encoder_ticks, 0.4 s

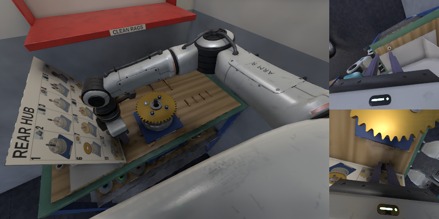R joints 89 6 -102 91 89 -78 -16, 406 34 36, 0 0 -100, -98 -20 0, 21. L joints 110 73 -91 112 108 -102 -63, 376 332 224, -3 -10 -99, 97 -25 0, 36. Torso joints 339. Base. Head -24 52. Camera 139 -30 501, 57 -25 -79, -40 -92 0
3064,2120,891,3084,3063,1156,1861,21,3305,2881,1012,3328,3280,886,1337,36,339,0,0,2048,1778,2637

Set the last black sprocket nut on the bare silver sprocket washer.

3057,2119,886,3082,3055,1162,1862,0,3305,2881,1012,3328,3280,886,1336,36,339,0,0,2048,1779,2637
